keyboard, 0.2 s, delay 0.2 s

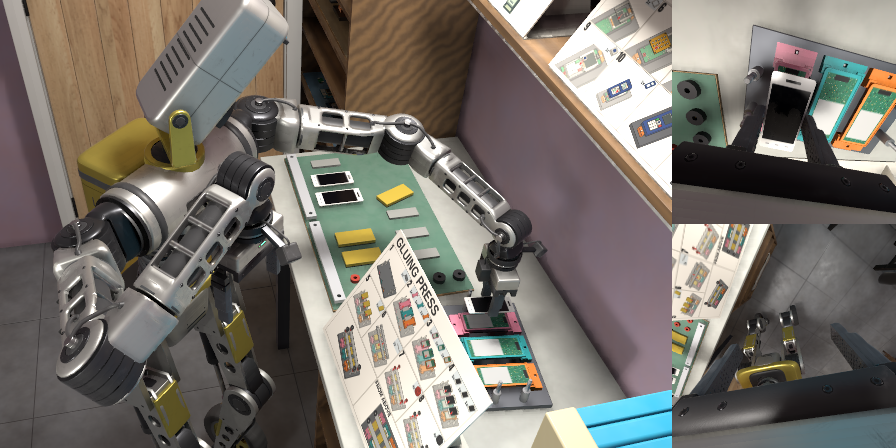R -87 792 745, 0 100 0, -51 0 -86, 110. L 388 1120 1042, -1 100 0, 10 0 -99, 46. Base. Camera 1211, 3 66 75, 100 -5 0

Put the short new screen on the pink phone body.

L> f12 x4
